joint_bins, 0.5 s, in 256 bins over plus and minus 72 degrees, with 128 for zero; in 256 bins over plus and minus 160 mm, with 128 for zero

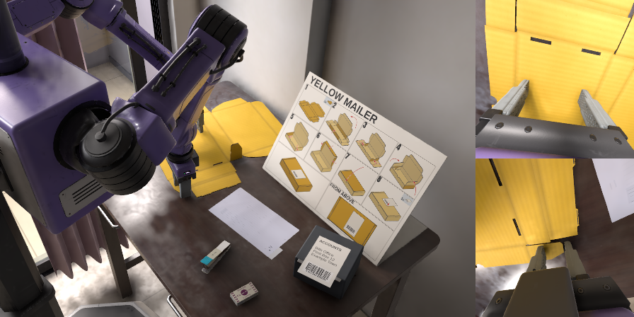R joints 112 -4 29 111 -83 -25 134, 361 -48 14, 4 7 -100, -41 -91 -8, 37. L joints 98 10 36 76 -49 -50 -51, 531 114 15, 0 0 -100, 92 -40 0, 91. Torso joints 776. Base. Camera -249 -766 957, 56 48 -67, 65 -76 0

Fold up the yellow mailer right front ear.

135 133 137 131 146 119 116 92 128 128 128 128 128 128 128 246 128 128 128 128
